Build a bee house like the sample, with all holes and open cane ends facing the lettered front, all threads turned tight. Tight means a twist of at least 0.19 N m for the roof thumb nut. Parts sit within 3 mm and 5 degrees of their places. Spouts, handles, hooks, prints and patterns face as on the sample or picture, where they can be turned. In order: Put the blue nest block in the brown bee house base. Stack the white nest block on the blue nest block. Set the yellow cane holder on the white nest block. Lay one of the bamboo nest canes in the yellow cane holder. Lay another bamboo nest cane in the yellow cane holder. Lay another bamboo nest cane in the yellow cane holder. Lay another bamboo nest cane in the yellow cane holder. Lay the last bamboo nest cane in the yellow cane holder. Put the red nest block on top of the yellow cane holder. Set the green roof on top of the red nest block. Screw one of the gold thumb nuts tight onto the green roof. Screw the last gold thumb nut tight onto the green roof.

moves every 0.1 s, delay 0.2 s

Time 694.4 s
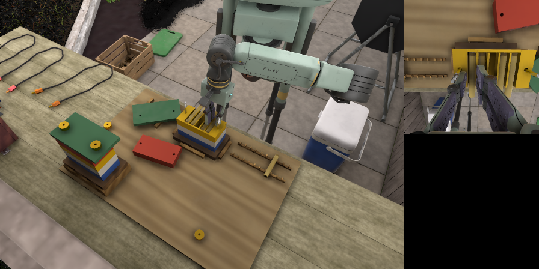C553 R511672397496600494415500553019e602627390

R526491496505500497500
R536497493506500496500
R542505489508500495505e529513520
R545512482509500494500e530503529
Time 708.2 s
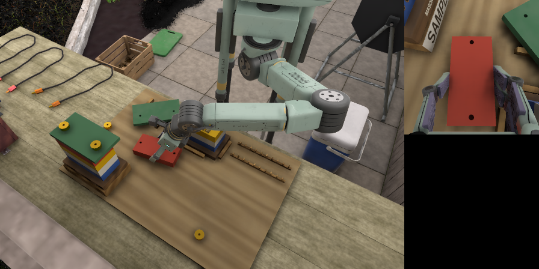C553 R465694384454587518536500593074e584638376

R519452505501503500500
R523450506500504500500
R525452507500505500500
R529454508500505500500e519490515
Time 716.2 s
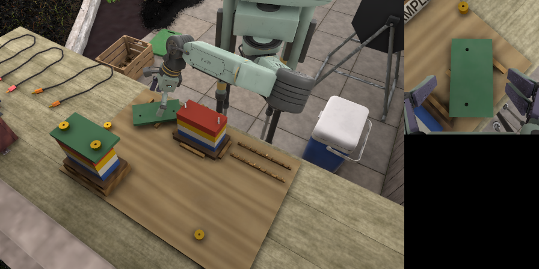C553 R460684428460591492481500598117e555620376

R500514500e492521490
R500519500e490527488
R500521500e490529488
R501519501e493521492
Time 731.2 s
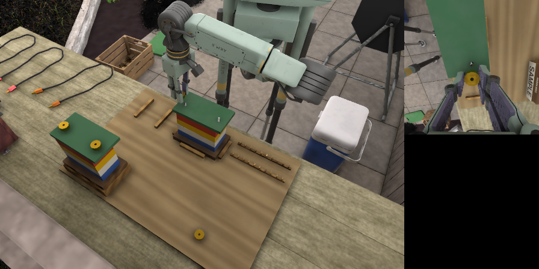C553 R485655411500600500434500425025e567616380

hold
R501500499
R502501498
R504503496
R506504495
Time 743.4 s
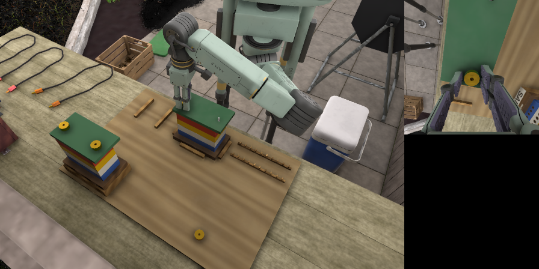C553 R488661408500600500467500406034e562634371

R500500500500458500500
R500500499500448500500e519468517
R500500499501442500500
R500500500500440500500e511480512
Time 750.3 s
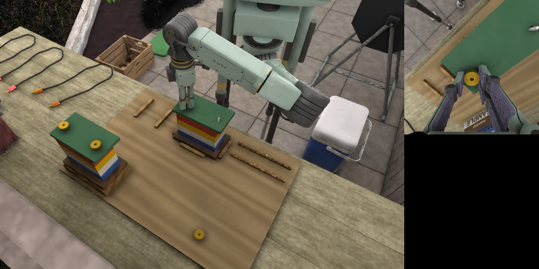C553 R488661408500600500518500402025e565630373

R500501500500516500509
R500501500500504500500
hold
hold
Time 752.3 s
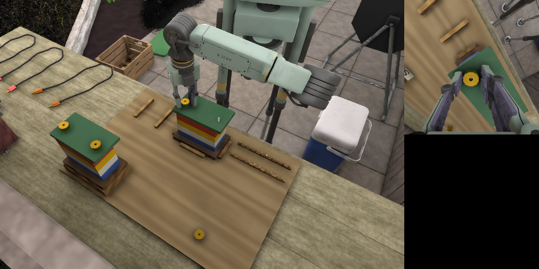C553 R488661408500600500587500549034e571620379

R500500500500439500500e501500500
R500500500500438500500e500501500
R500500500500439500500e500501500
R500500500500439500500e500500500
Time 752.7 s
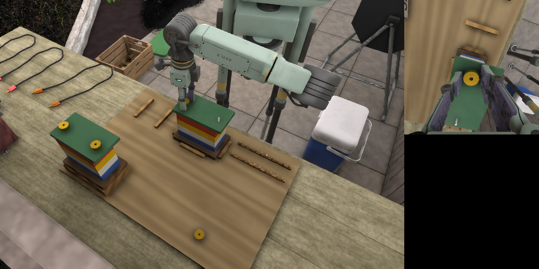C553 R488661408500600500517500599034e571620379

R500500500500438500500e501498501
R500500500500438500500e501498501
R500500500500439500500e501498501
R500500500500438500500e499502499
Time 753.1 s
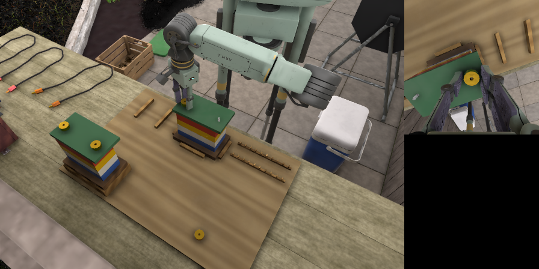C553 R488661408500600500434500575034e571619379

R500500500500438500500e499503498
R500500500500439500500e499501499
R500500500500439500500e501497502
R500500500500443500500e504491507
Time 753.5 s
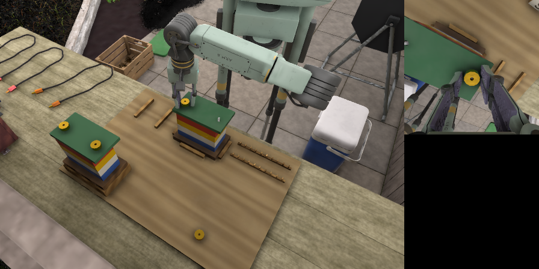C553 R488661408500600500400500496034e571620379

R500500500500451500500
R500500500500465500500
R500500500500484500500
hold
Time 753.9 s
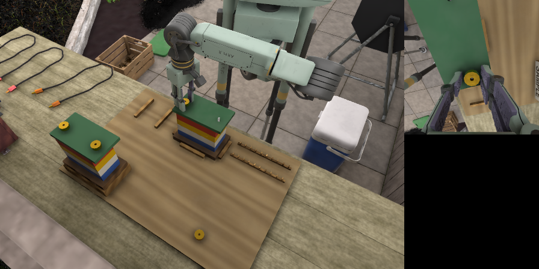C553 R488661408500600500431500427034e573615382

R500500500
hold
R500500500500500500466
R500500500
hold
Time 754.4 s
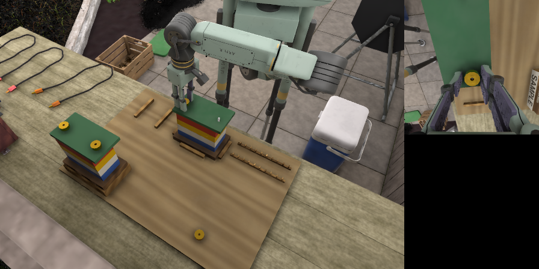C553 R488661408500600500437500422034e574613384

hold
hold
hold
hold
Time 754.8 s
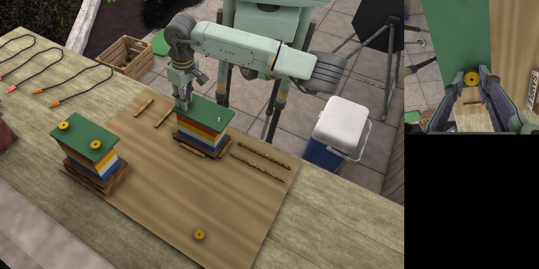C553 R488661408500600500437500422026e574613384

hold
R500500500500509500500e497508493
R500500500500525500500
R500500500500542500500
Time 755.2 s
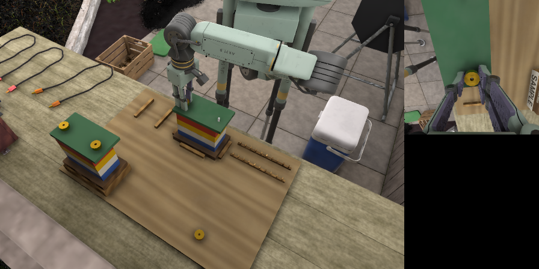C553 R488661408500600500436500423025e574613384

R500500500500553500500e484534478
R500500500500559500500
R500500500501560500500e487524487
R500500500501560500500e496508496
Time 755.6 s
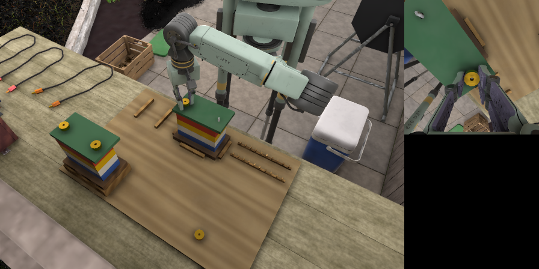C553 R488661408500600500403500476025e569623377

R500500500500562500500e500500500
R500500500500561500500e500500500
R500500501500562500500e500500500
R500500501500562500500e500500500
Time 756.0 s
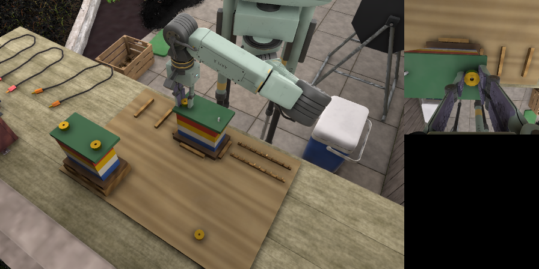C553 R488661408500600500420500559025e566628374

R500500501500561500500e500500500
R500500501500561500500e500500500
R500500501500562500500e500499500
R500500501500562500500e499502499
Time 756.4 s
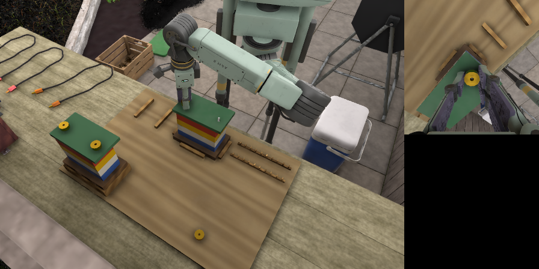C553 R488661408500600500496500600025e566629373

R500500501500561500500e498503499
R500500501500560500500e500502499
R500500501500561500500e500501499
R500500501500561500500e501501499
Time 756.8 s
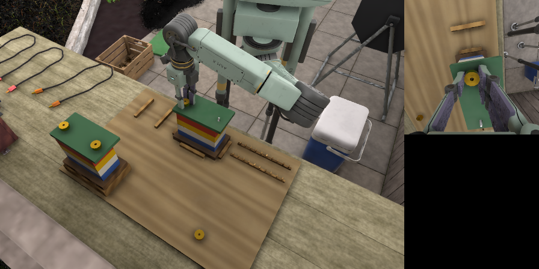C553 R488661408500600500575500566025e566629373

R500500501500561500500e501500500
R501500501500562500500e502498501
R501500501500561500500e502498501
R501500501500561500500e502499501
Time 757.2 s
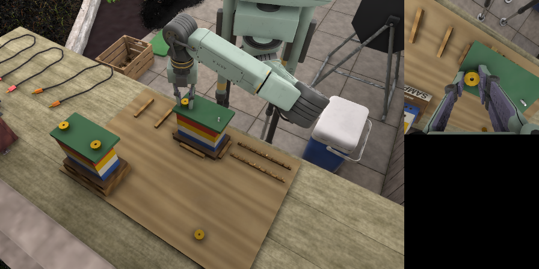C553 R487661408500600500599500483025e565629373

R501500500500560500500e501500500
R501500500500561500500e498504498
R501500500500562500500e498504498
R501500500500558500500e494512495
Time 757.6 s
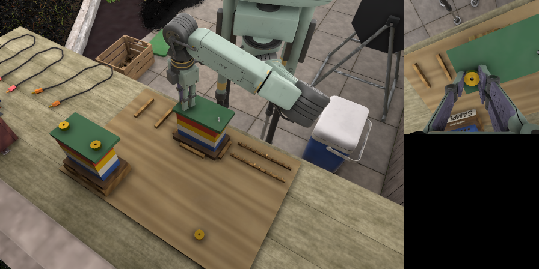C553 R488662408500600500550500414025e566629373

R501500500500549500500
R500500500500536500500
R500500500500517500500
hold
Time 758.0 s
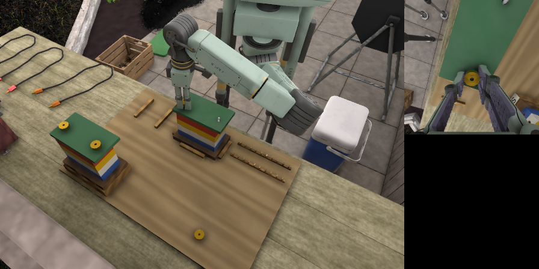C553 R488662408500600500475500403025e563634371

hold
R500500500500499500510
R500500500500499500509
hold
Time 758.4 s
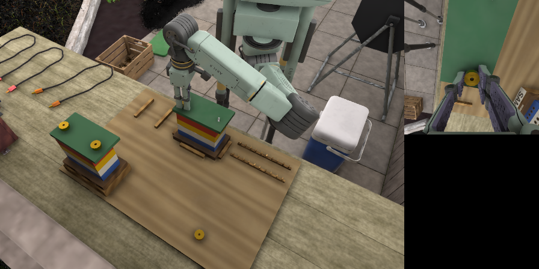C553 R488662408500600500467500406025e561637370

hold
hold
hold
R500500500500485500500e508489504
R500500499500469500500
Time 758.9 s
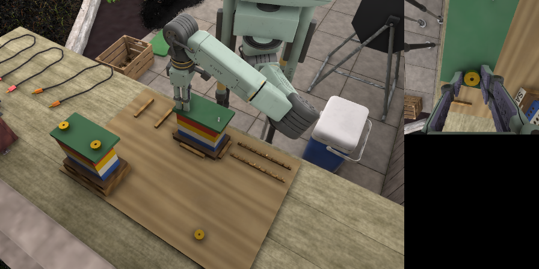C553 R488662408500600500468500405034e561637370

R500499500500457500500
R500499500501450500500e518470515
R500500500500447500500
R500500500500446500500e513476515
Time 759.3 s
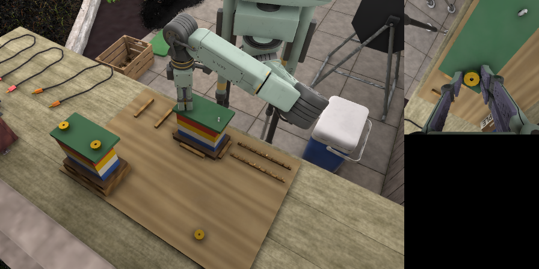C553 R488661408500600500514500401034e565630373

R500500500500445500500e507487509
R500499499500445500500e504494504
R500499500500445500500e501499500
R500500501500446500500e499504497
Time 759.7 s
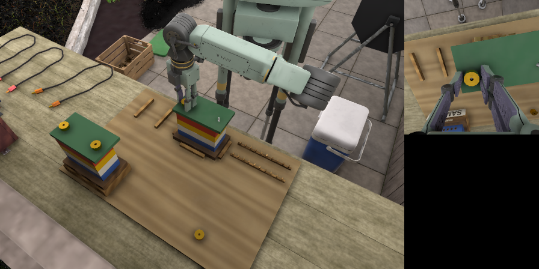C553 R488661408501600500581500441034e571620379

R500501500500445500500e499505497
R500500500500446500500e501500500
R500500500500446500500e502497502
R500500500500447500500e501499501
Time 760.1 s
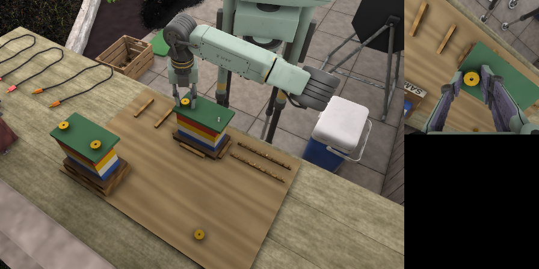C553 R488661408500600500599500516034e570620378

R500500500500453500500e499504498
R500500500500462500500e499503498
R500500500500478500500
R500500500500491500500
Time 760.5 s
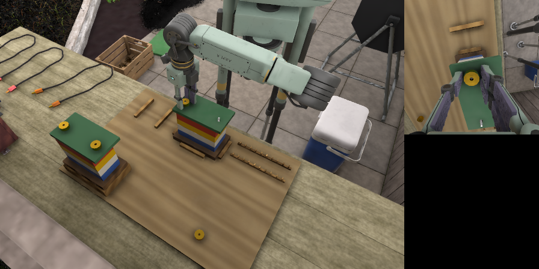C553 R488661408500600500564500577034e571620378

hold
hold
R500500500500500500466
hold
hold
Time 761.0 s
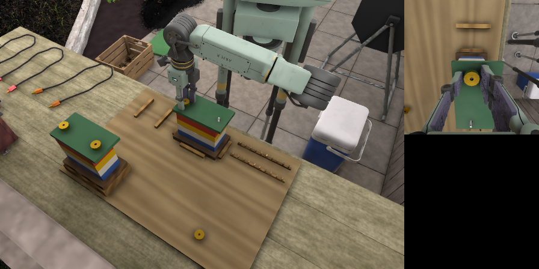C553 R488661408500600500553500585034e571620379

hold
hold
hold
hold
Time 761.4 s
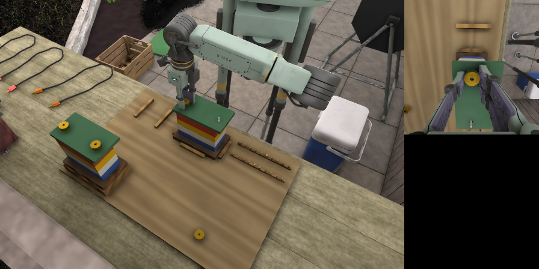C553 R488661408500600500553500585026e571620379

hold
R500500500500503500500
R500500501500515500500
R500500501500530500500
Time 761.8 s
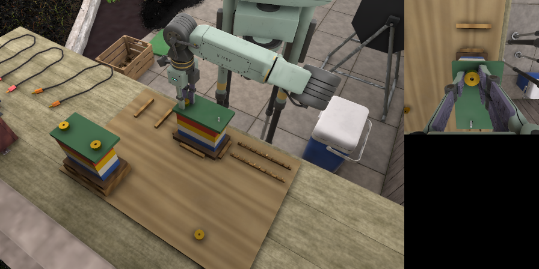C553 R488661408500600500553500585025e571620379

R500500501500543500500
R500500501500551500500e490519489
R501500501500555500500e496508496
R501500501500555500500e499504498
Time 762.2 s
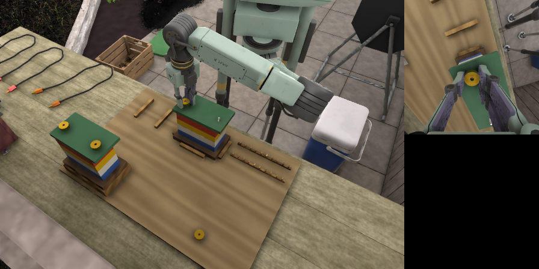C553 R487661408500600500586500551025e567626375

R501500500500555500500e499504498
R501500500500554500500e500500500
R501500500500555500500e502498501
R501500499500554500500e501502499
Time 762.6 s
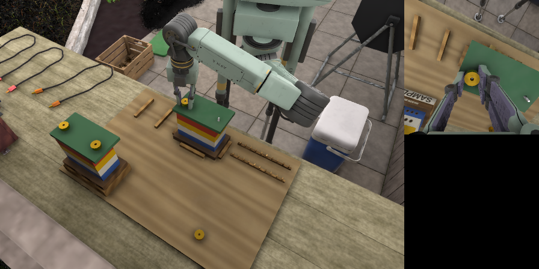C553 R488661409500600500597500474025e566629373

R501500499500555500500e501504498
R501500499500554500500e502501500
R501500499500555500500e498505498
R501500499501553500500e498507497
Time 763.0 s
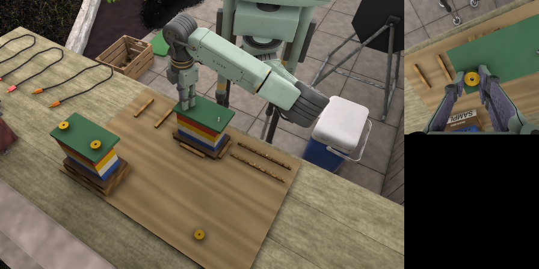C553 R488661409500600500550500413025e565629373

R501500499501548500500
R501500499501540500500e491517493
R500500498500524500500
hold
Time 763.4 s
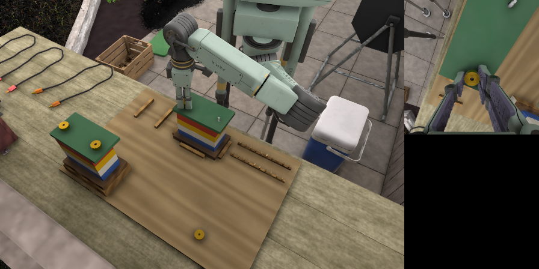C553 R488661409500600500481500402025e564632372

hold
hold
R500500499500501500510
R500500499500501500509
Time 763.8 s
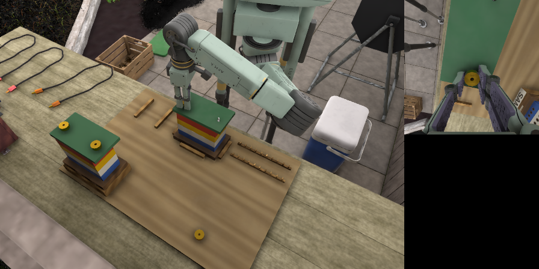C553 R488661409500600500468500405025e562635371

hold
hold
hold
hold
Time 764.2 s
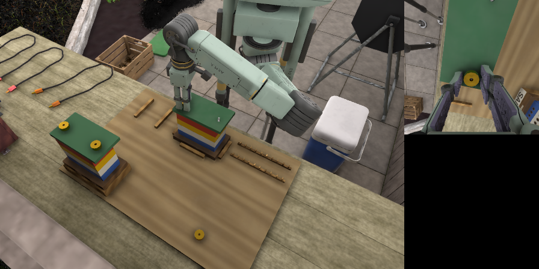C553 R488661408500600500467500406034e562635371

R500500500500485500500
R500500500500470500500
R500500500500457500500
R500500500500452500500e518471515
R500499500500454500500
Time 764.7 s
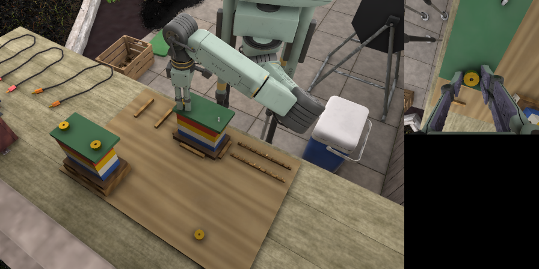C553 R488662408501600500488500401034e564632372

R500499500500463501500
R500500500500478501500
R500500500500492500500
hold
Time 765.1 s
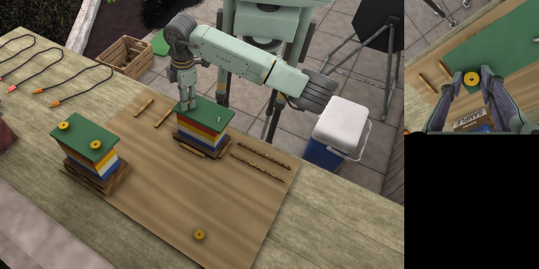C553 R488661408500600500548500412034e570621378

hold
R500500500500501500466
hold
hold
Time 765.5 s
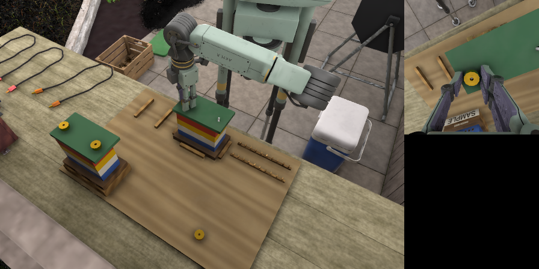C553 R488661408500600500555500416034e571620379

hold
hold
hold
hold
